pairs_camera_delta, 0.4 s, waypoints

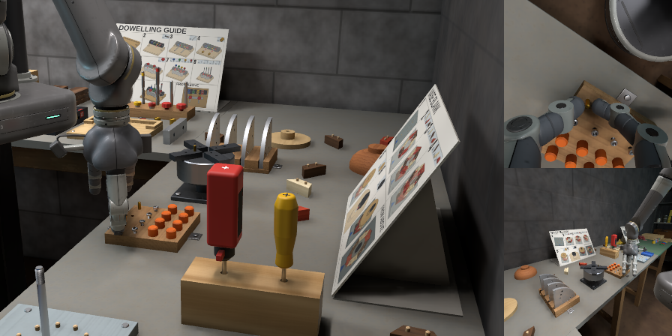R -242 90 1050, -3 95 33, -30 -32 90, 8, tips 0 -17 176, 30 125 157, 0 15 178, -30 125 157. Camera 478, 3 -94 -33

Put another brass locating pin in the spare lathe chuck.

position x=+0 y=+0 z=+0 grip=-8 thumb thumb_x=+0 thumb_y=+3 thumb_z=-1 index index_x=+0 index_y=+0 index_z=+0 middle middle_x=+0 middle_y=-4 middle_z=-1 ring ring_x=+0 ring_y=+0 ring_z=+0
